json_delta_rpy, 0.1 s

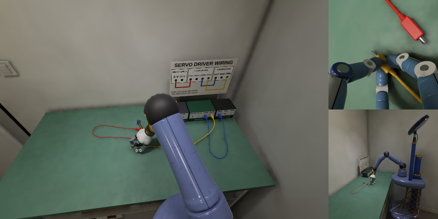R 522 247 17, 2 60 -80, -2 -80 -60, 9, tips 0 -11 146, 13 6 146, -12 5 147. Base. Camera 23 141 752, 73 -9 -68, -12 -99 0

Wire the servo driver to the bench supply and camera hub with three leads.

{"arm": {"position": {"x": 0.0, "y": -0.4, "z": 3.1}, "grip": 0.00, "thumb": {"thumb_x": 0.0, "thumb_y": 1.6, "thumb_z": -1.0}, "index": {"index_x": -2.2, "index_y": -2.1, "index_z": -2.3}, "middle": {"middle_x": 3.3, "middle_y": -2.1, "middle_z": -2.5}}}
